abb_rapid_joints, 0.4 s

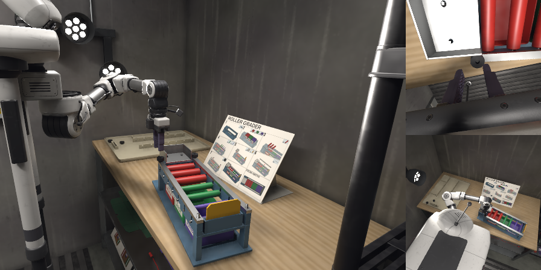R joints -53 107 75 133 68 89 -82, 556 -100 196, 1 0 -100, -1 -100 0, 34. Torso joints 637. Base. Camera 178 -1011 516, 52 81 -27, 85 -53 4
MoveAbsJ [-53.0,106.6,74.7,133.1,68.2,89.4,-81.9], vmax, fine, tool0;
g_MoveTo 33.6;
Set_torso [637.4];
Set_base [0.0,0.0,0.0];

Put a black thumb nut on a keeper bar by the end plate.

MoveAbsJ [-68.9,104.4,71.5,135.6,69.2,91.9,-77.0], vmax, fine, tool0;
g_MoveTo 36.6;
